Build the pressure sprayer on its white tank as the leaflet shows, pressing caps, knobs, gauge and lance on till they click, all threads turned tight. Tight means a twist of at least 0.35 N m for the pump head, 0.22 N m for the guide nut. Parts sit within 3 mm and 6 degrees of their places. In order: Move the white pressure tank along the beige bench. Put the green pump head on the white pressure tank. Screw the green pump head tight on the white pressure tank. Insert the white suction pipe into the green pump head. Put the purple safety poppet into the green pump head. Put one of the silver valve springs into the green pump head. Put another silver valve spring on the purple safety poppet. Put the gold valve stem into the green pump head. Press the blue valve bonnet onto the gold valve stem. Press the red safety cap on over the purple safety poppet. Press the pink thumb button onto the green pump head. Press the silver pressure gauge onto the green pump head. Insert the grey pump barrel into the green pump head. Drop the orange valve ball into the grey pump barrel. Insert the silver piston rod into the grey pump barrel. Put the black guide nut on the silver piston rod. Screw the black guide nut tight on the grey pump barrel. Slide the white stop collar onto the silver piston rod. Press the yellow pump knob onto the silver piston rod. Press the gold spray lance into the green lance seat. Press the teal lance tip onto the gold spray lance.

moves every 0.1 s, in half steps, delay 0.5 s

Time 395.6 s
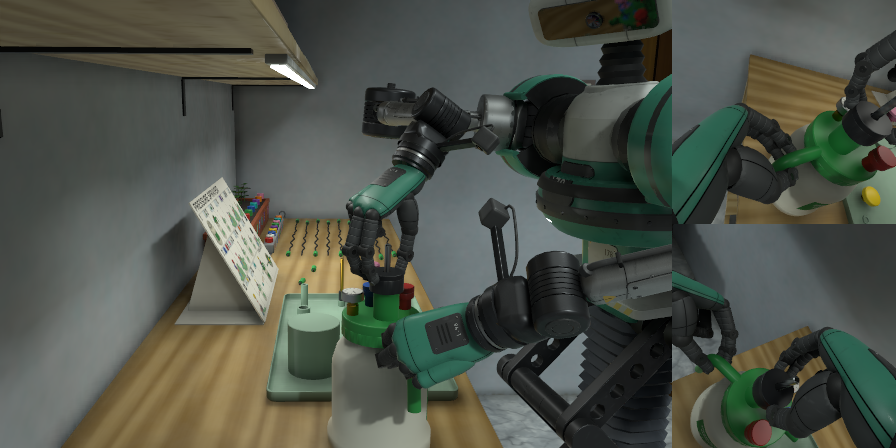C512 R517553439501600500408500461035t512520624i523571625m506569624r490542556l478542551e526505533 L523575420494559580597483519010t515466623i523440625m505440624r490457555l478458550e624512359

hold
hold
hold
Rt507518496i499490498m500494498e502492496
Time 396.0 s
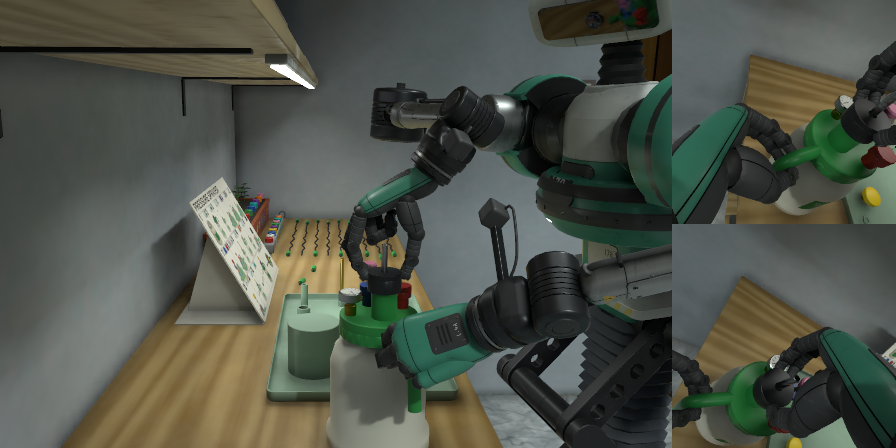C512 R517553439500600499405500532035t513520624i523571625m506569624r489543556l478542551e530507516 L523575420494559580597483520010t515466623i523440625m505441624r490457555l478458550e624512359

R501500498500500500500e500500500
hold
hold
hold
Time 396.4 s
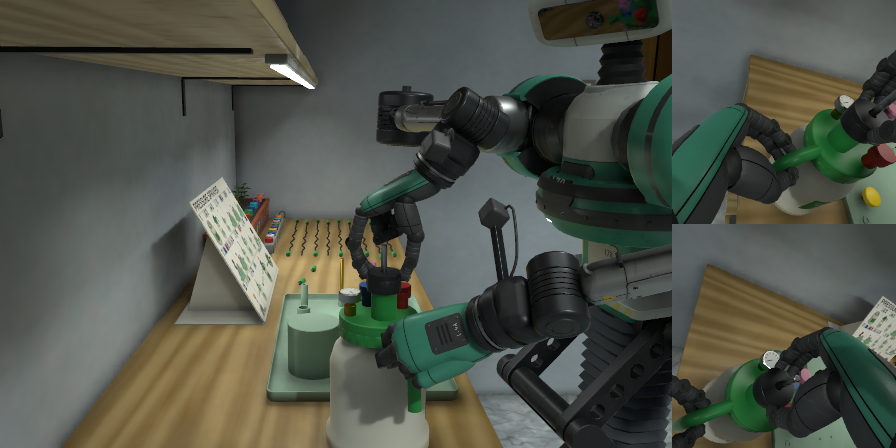C512 R517553439499600500408499540035t513521624i523572625m506570624r489543556l478542551e530507515 L523575420494559580597483520010t515466623i523440625m505441624r490457555l478458550e624512359

Rt503513498i499492499m500496499
R501500498t501504500i500497500m500499500
Rt500499500i500501500m500501500
Rt500499500m500501500
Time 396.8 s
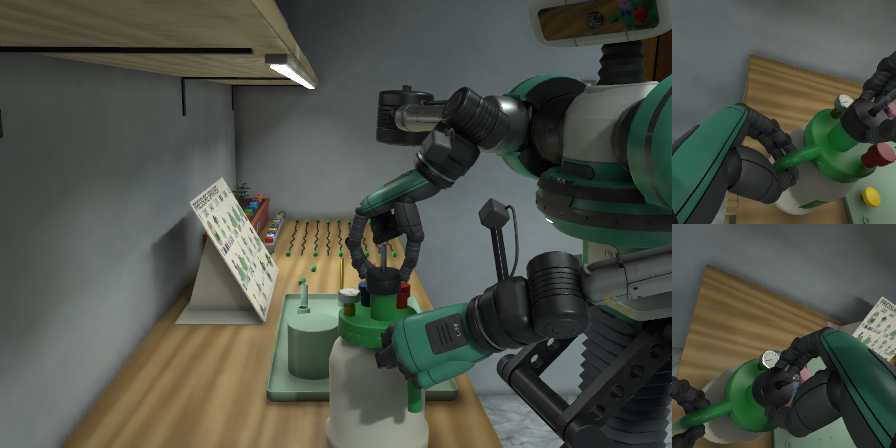C512 R517553439499600500408499540035t515521624i523572625m506569624r489543556l478542551e530507515 L523575420494559580597483520010t515466623i523440625m505441624r490457555l478458550e624512359

Rt501498500i500502500m500502500
Rt501498500i500503500m500502500
Rt501495500i500506500m500506500r500499501l500499501
Rm501507500r500500503
Rt500498500r500499504l501498505
Rr501497504l501499503
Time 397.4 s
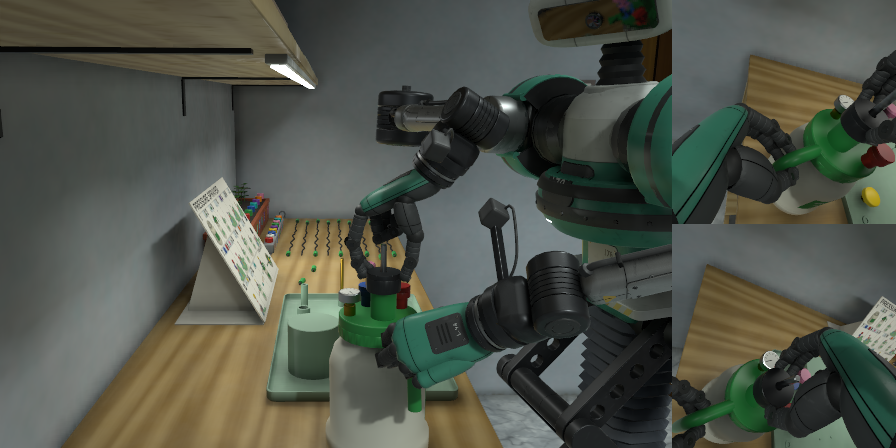C512 R517553439499600500408499540039t514518624i523573626m506572625r489543556l478542551e530507515 L523575420494559580597483520010t515466623i523440625m505441624r490457555l478458550e624512359

R502496501500498500500r500498505l501499506
R501486498501488498500m500500501r500499505e499480508
R502474496499472497500l500499504e497454523
R501478498499438497500r500500502e491438555
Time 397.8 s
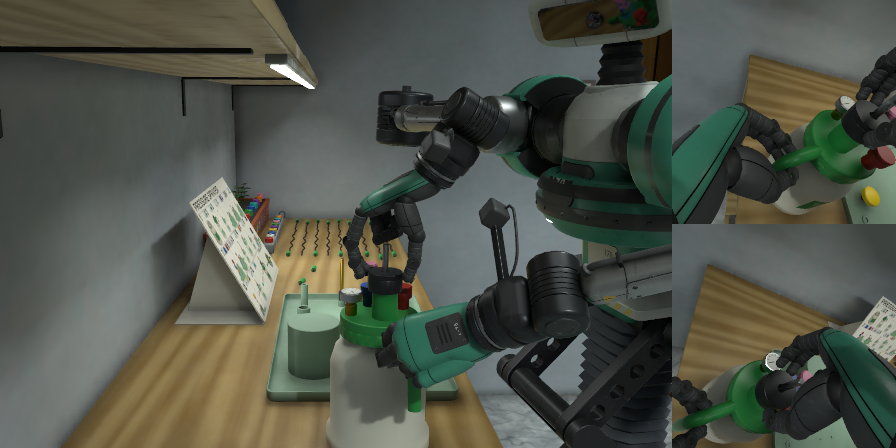C512 R517553439499600500408499540050t515514624i523579626m506578625r490542558l478541552e530507514 L523575420494559580597483519010t515466624i523440625m505441624r490457555l478458550e624512359

R500490500499408497500e483462579
R500500504498392499500e478502597
R499498502498388499500
R499498502498386499500
